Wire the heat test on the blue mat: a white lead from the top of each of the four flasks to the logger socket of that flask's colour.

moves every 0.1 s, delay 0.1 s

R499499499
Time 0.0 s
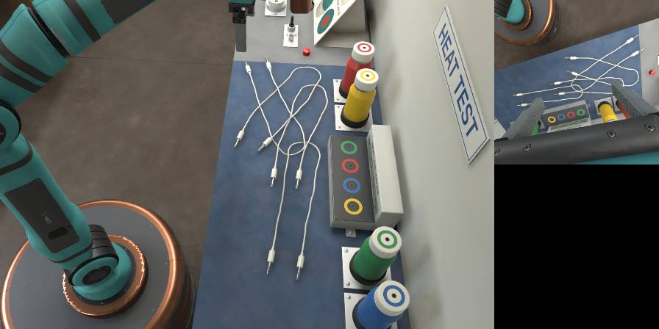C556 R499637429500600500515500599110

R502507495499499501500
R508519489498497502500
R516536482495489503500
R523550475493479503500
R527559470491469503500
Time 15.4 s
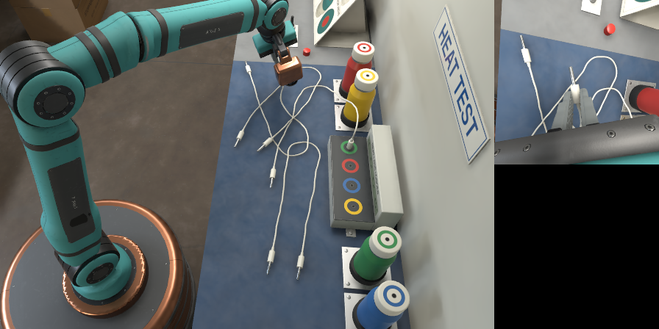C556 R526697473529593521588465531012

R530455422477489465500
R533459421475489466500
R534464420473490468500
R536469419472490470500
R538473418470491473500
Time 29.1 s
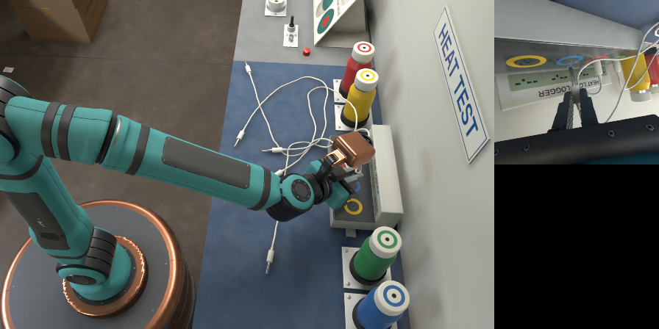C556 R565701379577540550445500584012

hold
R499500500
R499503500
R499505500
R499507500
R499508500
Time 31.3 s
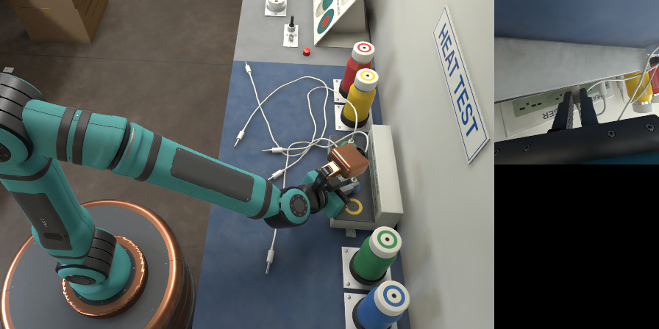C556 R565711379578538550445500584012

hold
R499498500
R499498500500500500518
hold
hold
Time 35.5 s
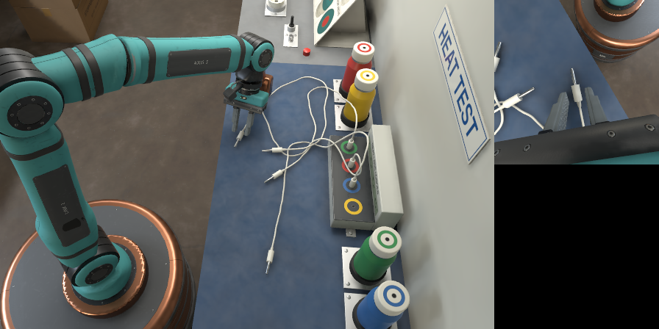C556 R494723427484592463407499538028

hold
hold
R499500499500500500472
hold
hold
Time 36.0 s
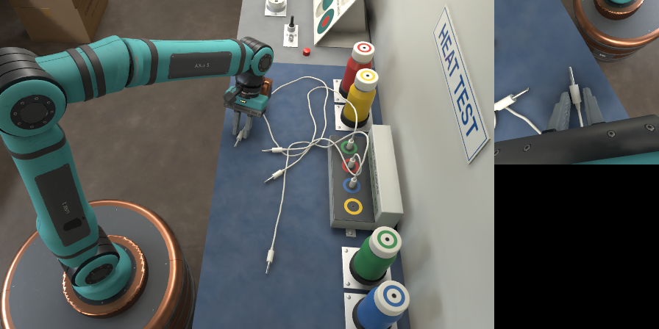C556 R494725427484592464407499538013

hold
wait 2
R501482498501500498500
R504466496501502495500
R511450487502507485500
R520444478502512475500
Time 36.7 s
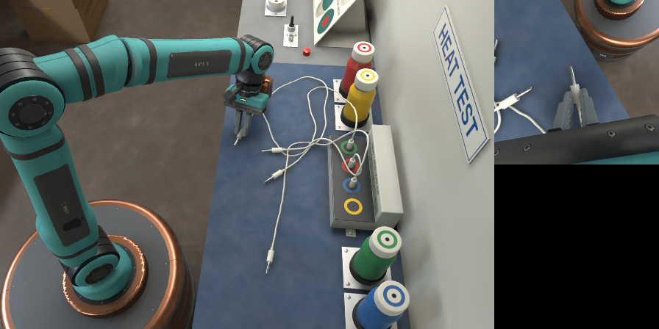C556 R495719427486592464408501539012

R527447470502517466500
R531452466503520461500
R533456464504521459500
R533458463505521458500
R535458462507521458500
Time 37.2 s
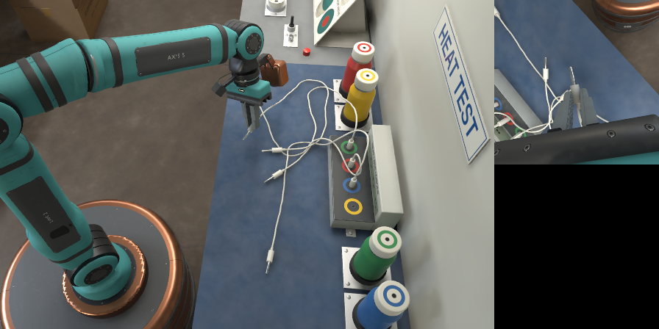C556 R505701416520592467429537560012

R537458461509521458500
R540459458511521458500
R543460455513521458500
R548463452515521458500
R552467449517520458500
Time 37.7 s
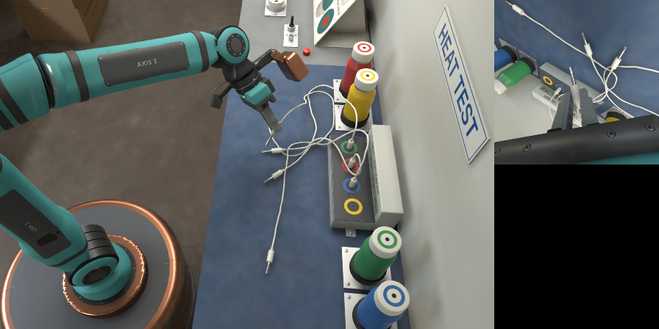C556 R521685400557575466476554580012

R558472446518518459500
R562478444520515461500
R565484443521512465500
R566491444523509468500
R563505447523506474500
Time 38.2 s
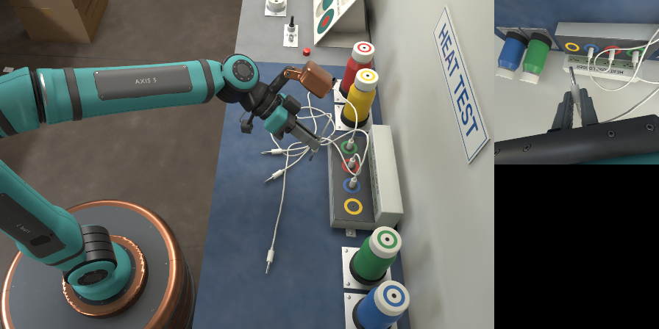C556 R544676379581548466519532593012

R558521453523503480500
R543543466519501489500
R528561480515499497500
R515564490509498501500
R507556496
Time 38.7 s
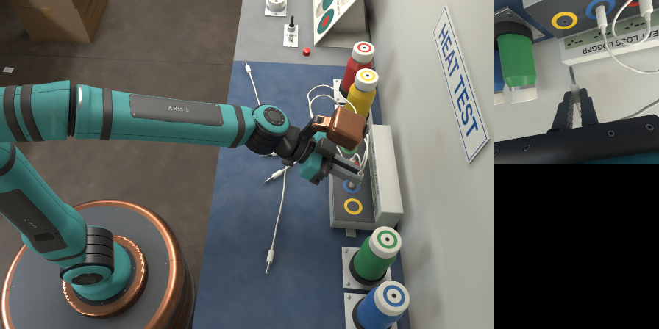C556 R562688364589538474527503596012

R503537498
hold
hold
hold
hold
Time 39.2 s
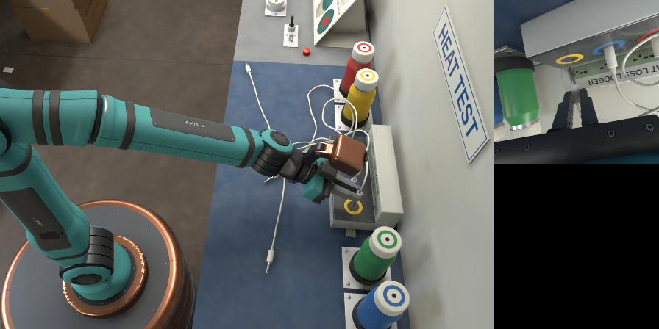C556 R564700364589540476526501597012

hold
R500502500
R500504500501501500500
R500506500
R499507500
R499508500500500500500
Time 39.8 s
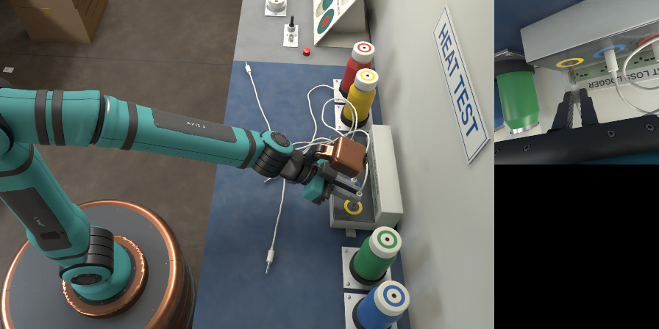C556 R564702364588540476526500596012

R499509500
R499510500
R499510500
R499511499
R499512499
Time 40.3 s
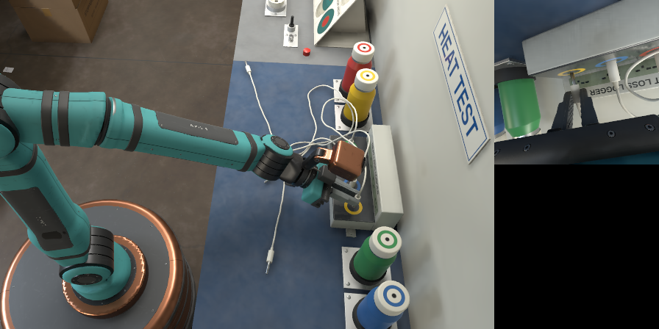C556 R564706364589540476526500597012

R499513499
R499513499
R500515500
R500516500
hold
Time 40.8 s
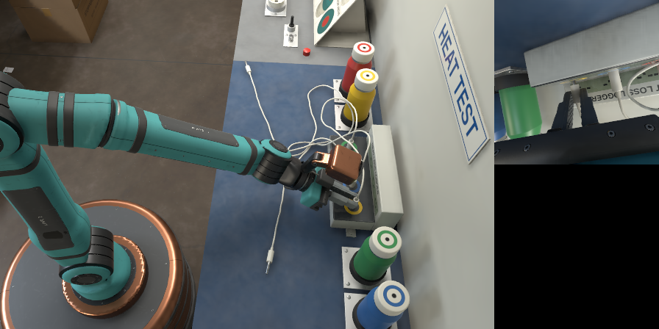C556 R564710364589539476526500597012

hold
hold
R500507499
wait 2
R500503499
R500498499
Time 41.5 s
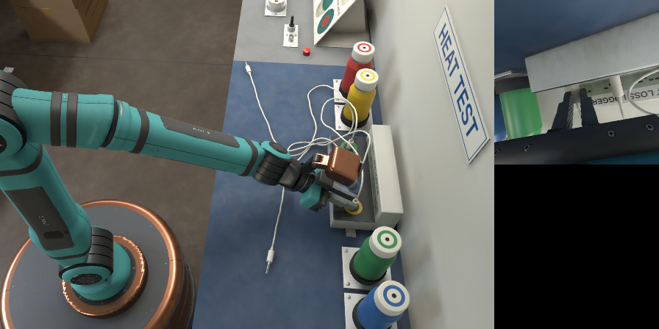C556 R564710364589539476526500597012

hold
hold
hold
R499499499500500500517
hold
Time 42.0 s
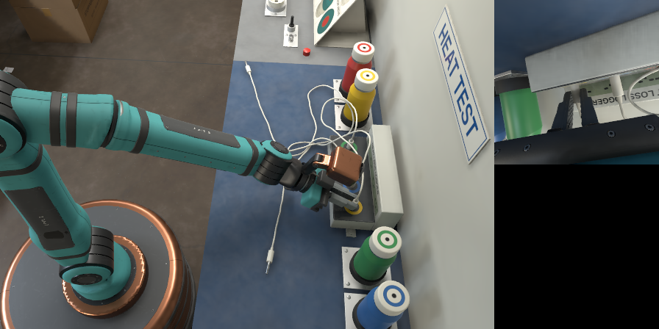C556 R564710364588540476526500597014

hold
hold
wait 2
R486493504
R472486509499500500500
R460477516494502502500
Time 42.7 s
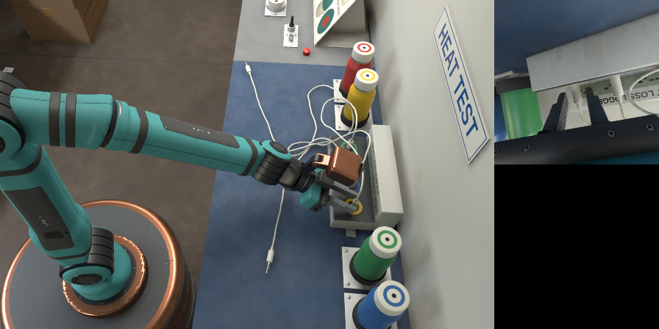C556 R562709365588540476526500597029

R456472522487505505500
R460472526482507511500
R466473529480509517504
R470478531481508525500
R472482534483507531505
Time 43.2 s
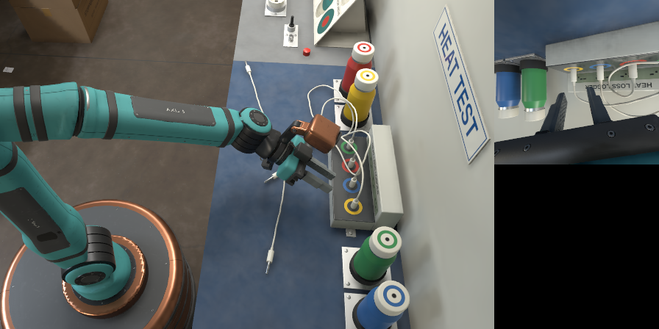C556 R547699374580545460532524591033

R472489536486504537500
R472496537490501540504
R473503536494498542500
R474508534497495543504
R475512531500493543500
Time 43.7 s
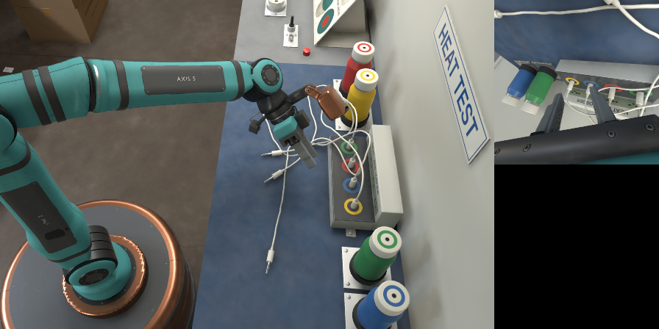C556 R537698388549572450514550586046

R476514530503492542504
R477515528506490541500
R479515527508489540504
R480515526511488540500
R480514525513487539500
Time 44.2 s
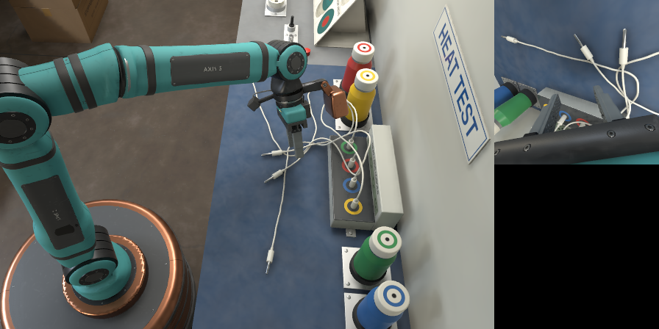C556 R528704399509591460476541588054

R481515524516486538500
R481514524517486535500
R482516524516488530500
R483516523513490524500
R488512517508493516500
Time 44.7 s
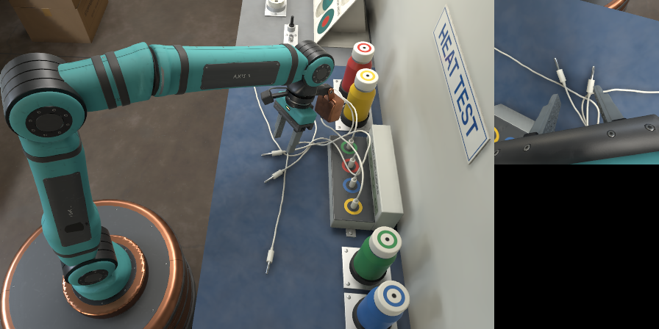C556 R521710409473593477449507586054

hold
hold
hold
hold
hold
hold
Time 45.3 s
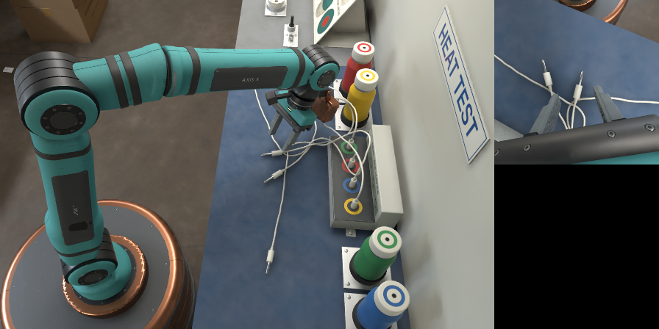C556 R520712412467592479446500584054

hold
R499500498
hold
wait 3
R500508500501501498480
R500517500502501497500
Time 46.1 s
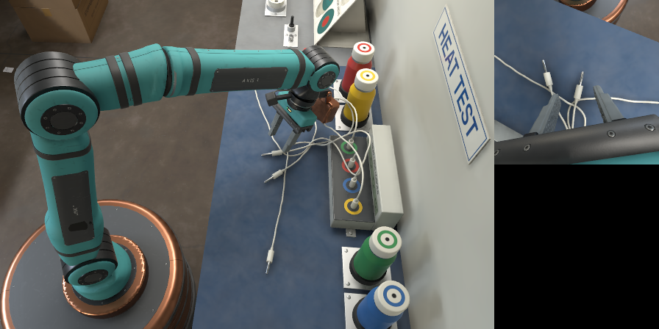C556 R520713411467592479446500584046

R500525500502502496500
R499527499502501496500
R499525499502501497500
R499520499502501497500
R500513499
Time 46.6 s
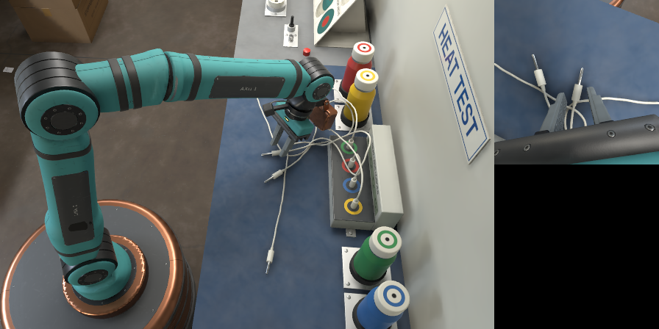C556 R520722411471594482448500585034

hold
hold
R499500499500500500465
hold
hold
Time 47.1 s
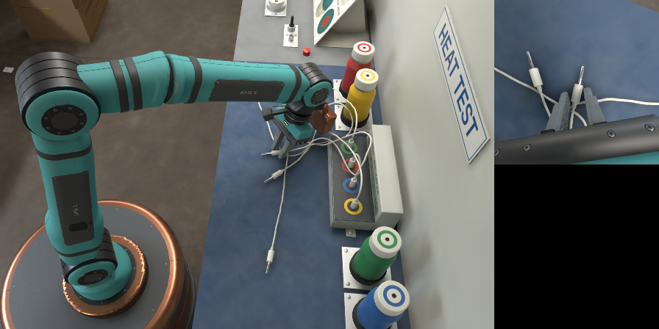C556 R520724411471594482448500585013

hold
hold
hold
R500482500500500498500
R502465502500501496500
R508447506495505487500
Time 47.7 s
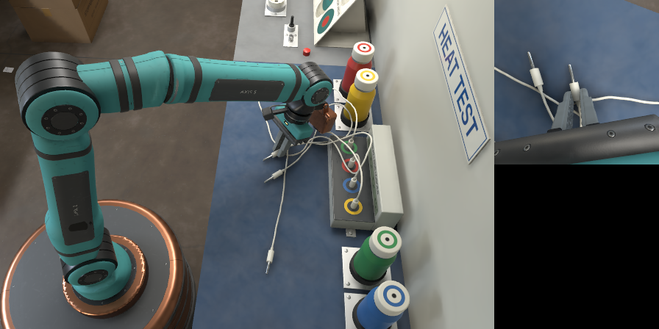C556 R520721412472595482448501585012

R515438510491510478500
R521436515486514470500
R525438518485517465500
R527440519486519462500
R529441520489520461500
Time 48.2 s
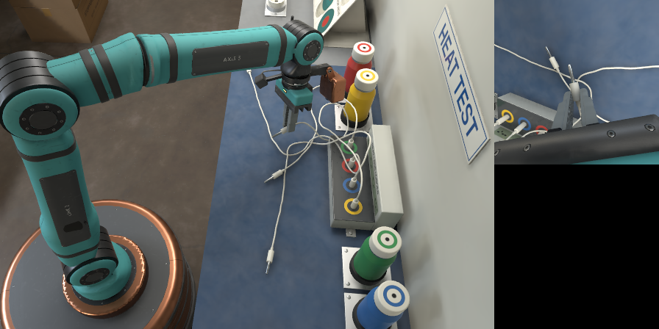C556 R528698417503595469470530590012

R530442521492520460500
R532442522495520459500
R536444524498520458500
R540445526500519457500
R545450527502518456500
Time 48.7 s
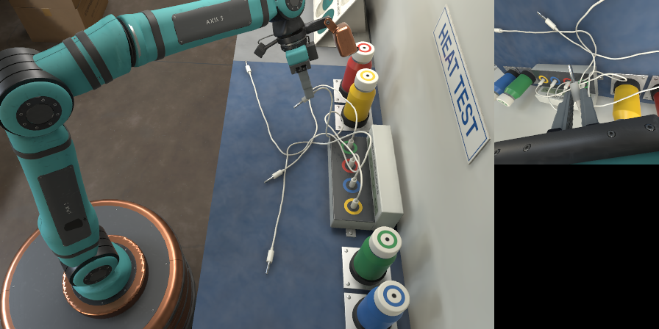C556 R542676426541580456516541590012

R550454529504517456500
R555459530506516455500
R560465532508514456500
R565476532508511460500
R565489530508509467500
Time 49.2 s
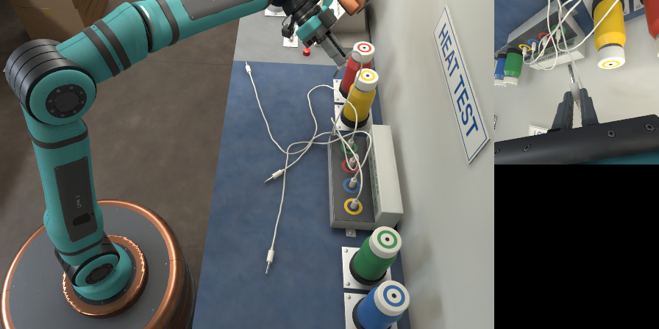C556 R563661437569551449552514584012

R553507521505505478500
R537520511
R520520503501501494500
hold
R502505499
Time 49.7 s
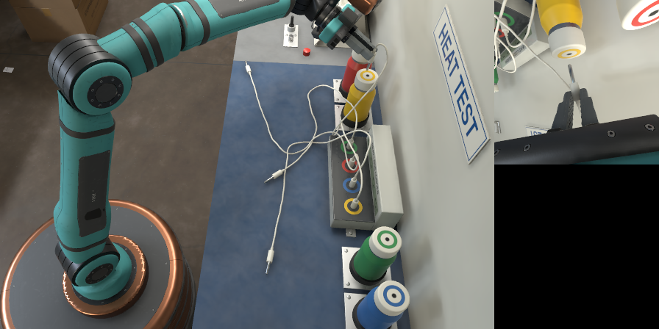C556 R578666443575539447557499582012

hold
hold
hold
R500502499500499501500
R501505499
R501508499
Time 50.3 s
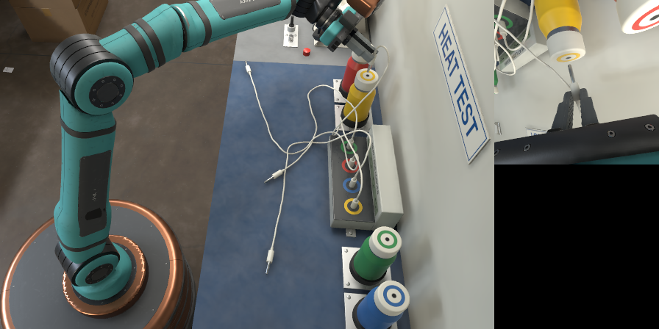C556 R578667443575540448557499582012

R501509499
R500509499
R499509499
R499510499
R499511499
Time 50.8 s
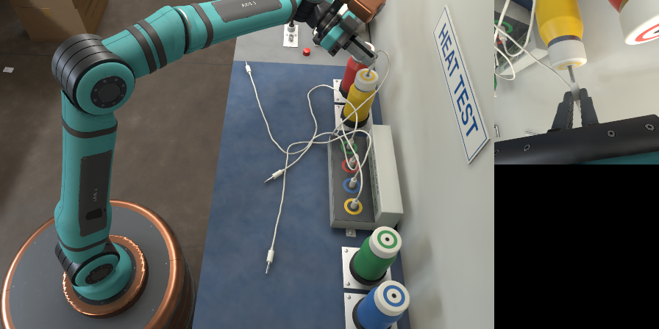C556 R579671443576540448557500582012

R499510499
R499511499
R499514500
R499514500
R500515499
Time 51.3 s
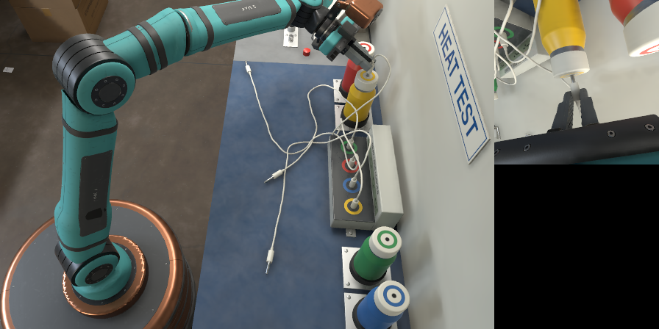C556 R578674443576539448557499582012

R500516499
R500514499
R500510499
hold
hold
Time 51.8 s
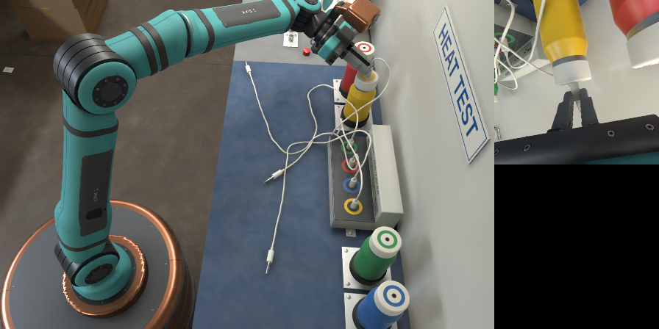C556 R578677443576538448557499582012

R500502499
R500498499
R500497499
hold
hold
R500498499501500500517
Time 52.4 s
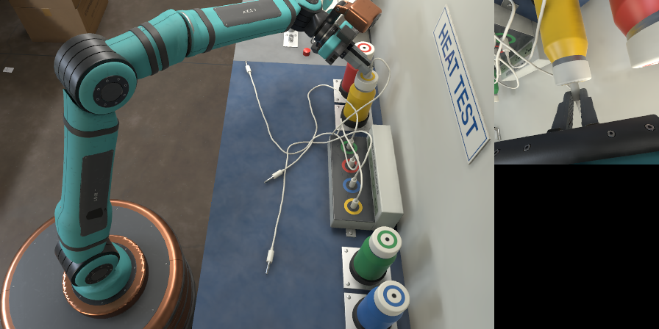C556 R578677443575540447557500582012

hold
hold
hold
hold
hold
hold
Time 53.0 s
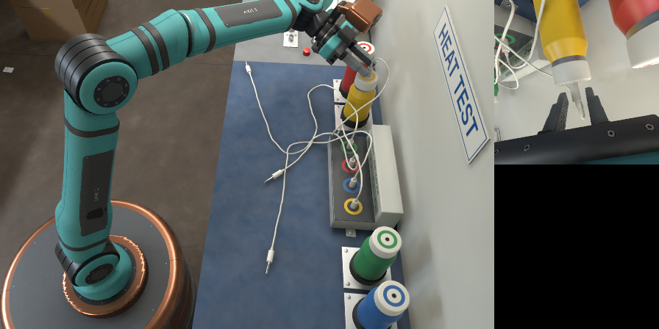C556 R579677443575540448557500582029

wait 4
R498498500
hold
hold
R486492507
R472489511499499502500
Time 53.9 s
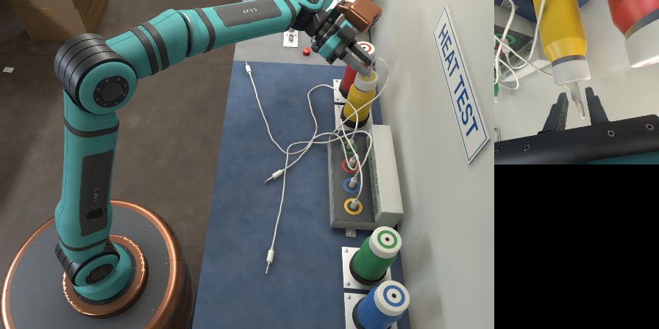C556 R578677443575540448557500582029

R456493504495497511500
R447503490490496521500
R449515473487494532500
R454523462486493538505
R459528458487491543500
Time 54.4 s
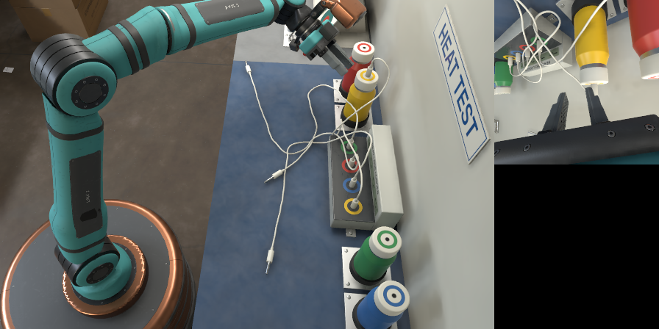C556 R561679439566553446549524584029

R461529456489490544510
R461529457492488545500
R462528457494486545505
R463528459497485544500
R463527459500484544505
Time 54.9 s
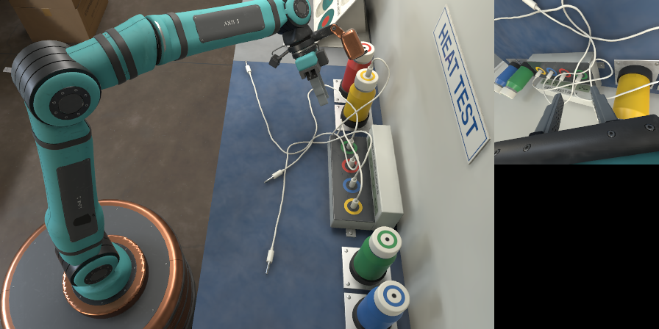C556 R546690423535577447511553584044

R463527461504483543500
R463526461508482542506
R463526462511481540500
R463526462514480539500
R464525463517480537500
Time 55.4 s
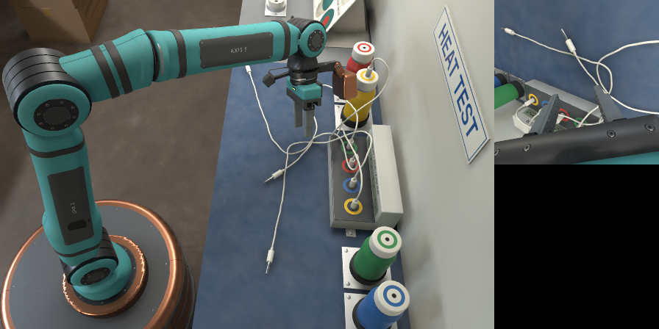C556 R532702408499591459463538585055

R464525463519482535500
R467523464517487529500
R470521467514492522500
R479514476508496513500
hold
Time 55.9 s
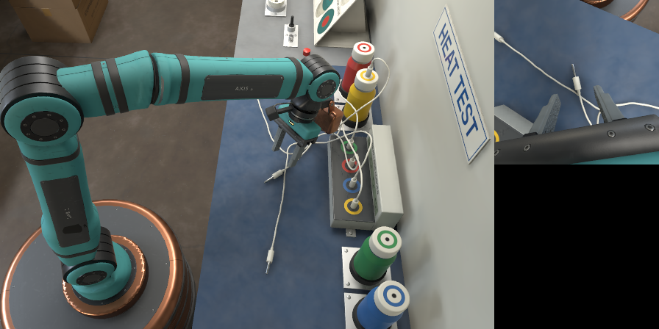C556 R520711395470592475441502580055

R494502494
hold
hold
hold
R499508499500500500465
R499518499
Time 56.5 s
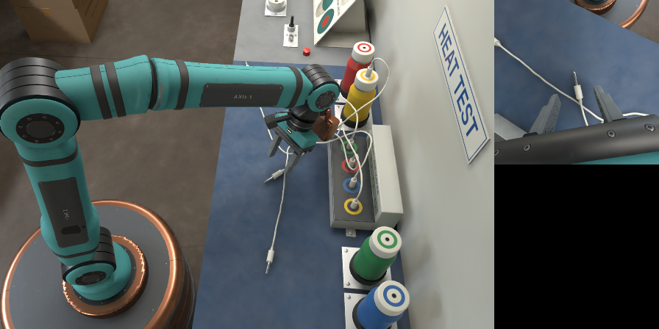C556 R519712394469592476440500580055

R498527499
R498529499501500500500
R498526499
R498521499
R498514499
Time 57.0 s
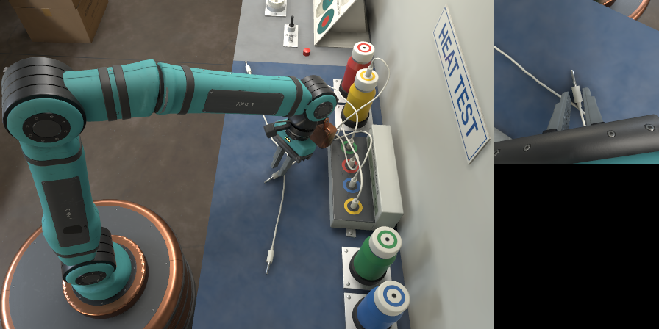C556 R519722394468592477440500580020

hold
hold
R499500499500500500480
hold
hold
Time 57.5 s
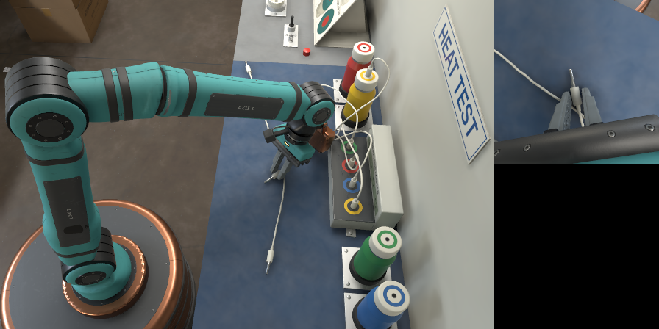C556 R519724394469592477440500580013

hold
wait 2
R500484498501500499500
R501468496503501497500
R505451490510502492500
R509443483518503486500
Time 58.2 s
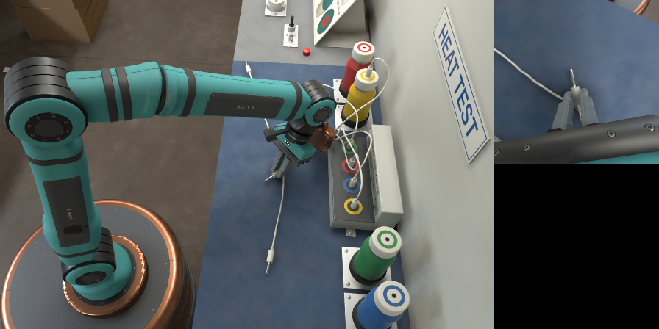C556 R519720393470593478441499580012

R513444477525503482500
R516448474529504479500
R518451472530504476500
R519452470529504474500
R521451467527505471500
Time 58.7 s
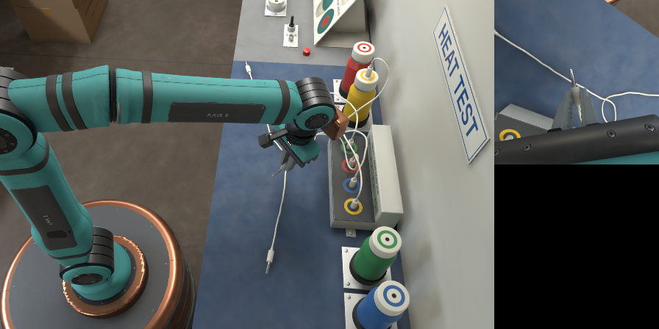C556 R525700385493599512443486581012

R522450465524506470500
R525450461522508468500
R528450458519509467500
R531451453517511466500
R535452449514513466500
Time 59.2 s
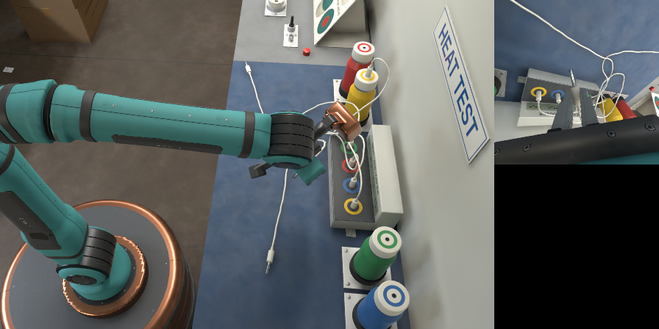C556 R534681371534585540443484581012

R540456443512516466500
R545460439509518466500
R549465434507520468500
R551471432504521471500
R552482433502521477500
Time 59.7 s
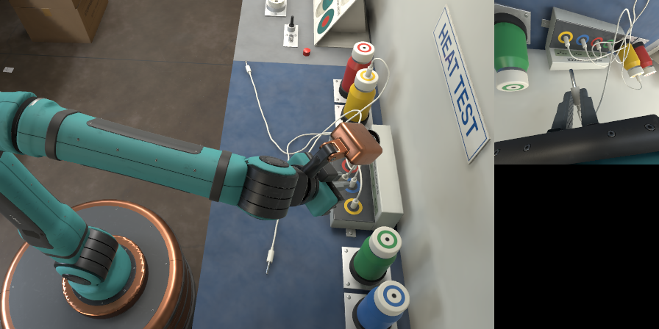C556 R550665348574554539456495590012

R550495438501518484500
R541511455500512491500
R530522472500507496500
R517521488
hold
